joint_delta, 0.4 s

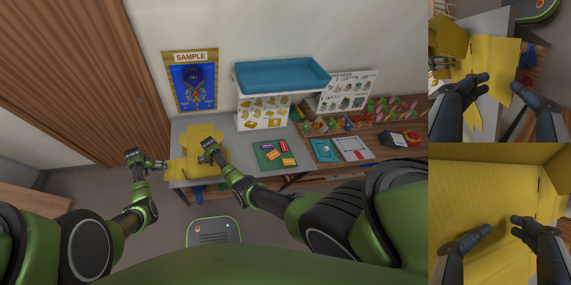R joints -24 20 59 -12 -84 -66, 530 23 806, -1 46 -89, -3 89 46, 32, tips 0 -23 143, 12 26 146, -12 26 146. L joints 21 13 71 0 -83 -109, 505 297 824, 2 -64 -76, -2 76 -64, 35, tips 0 27 145, 12 -26 146, -12 -26 146. Torso joints 733. Base. Head -6 57. Camera 97 -5 1726, 54 -6 -84, -10 -99 0

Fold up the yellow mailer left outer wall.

R503503468506527500534t500466503i500501500m500500500 L504525404501570495501t500500500i500499500m500499500 T499 B500500500 E501500
